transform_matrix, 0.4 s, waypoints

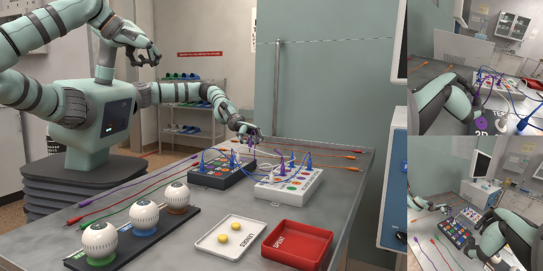R 380 -240 1191, 0 50 -87, 100 -1 0, 10, tips 14 23 90, 15 56 91, 5 36 63. L 628 -15 943, 10 -84 -54, -99 -11 -1, 1, tips 16 -30 90, 15 -49 91, 5 -38 53. Base. Camera 767 -1026 1194, -28 94 -21, 96 28 0
right matrix: 0.007 1.000 0.004 0.380 0.867 -0.008 0.499 -0.240 0.499 0.000 -0.867 1.191; gripper: 0.010; thumb: 0.014 0.023 0.090; index: 0.015 0.056 0.091; middle: 0.005 0.036 0.063
left matrix: 0.053 -0.994 0.097 0.628 -0.533 -0.111 -0.839 -0.015 0.844 -0.008 -0.536 0.943; gripper: 0.001; thumb: 0.016 -0.030 0.090; index: 0.015 -0.049 0.091; middle: 0.005 -0.038 0.053
base: 0.000 0.000 0.000

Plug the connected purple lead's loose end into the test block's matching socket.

right matrix: -0.001 1.000 -0.002 0.380 0.865 0.002 0.502 -0.241 0.502 -0.001 -0.865 1.191; thumb: 0.014 0.022 0.090; middle: 0.005 0.036 0.062
left matrix: 0.054 -0.994 0.099 0.628 -0.533 -0.113 -0.838 -0.015 0.844 -0.007 -0.536 0.942; gripper: 0.000; thumb: 0.015 -0.037 0.086; index: 0.016 -0.042 0.087; middle: 0.005 -0.038 0.052
base: -0.001 0.000 0.001
